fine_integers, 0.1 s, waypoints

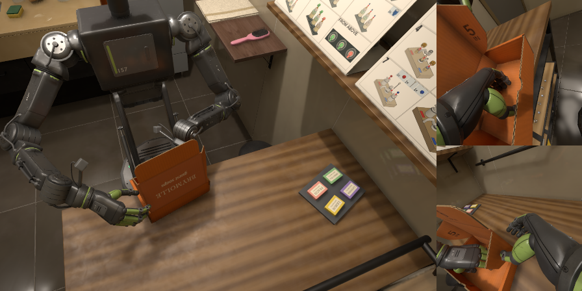R 560 -100 973, -24 75 -62, 95 31 1, 48, tips 13 16 124, 21 79 125, 4 79 125, -13 79 121, -28 82 109. L 455 6 837, -1 0 -100, -69 72 0, 53, tips 15 -15 124, 20 -84 125, 4 -81 125, -13 -83 122, -27 -85 110. Base. Camera 963 -26 1734, -55 23 -81, 35 93 3
55988,-9953,97335,-13582,-18868,-6676,4806,1327,1580,12378,2104,7883,12522,366,7888,12512,-1291,7910,12140,-2774,8163,10919,45540,614,83685,11676,-29106,-5,5258,1525,-1479,12391,2036,-8405,12496,383,-8070,12454,-1256,-8273,12189,-2728,-8466,10962,0,0,0

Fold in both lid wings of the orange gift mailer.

55748,-7239,97618,-14023,-18606,-6895,3179,1617,2892,12272,2103,7229,12523,366,7476,12512,-1292,7741,12139,-2775,8003,10919,45041,1137,81890,11635,-28888,-605,5441,1501,-1247,12486,2139,-8267,12508,387,-8204,12550,-1253,-8289,12190,-2729,-8397,10961,-3,-11,-7
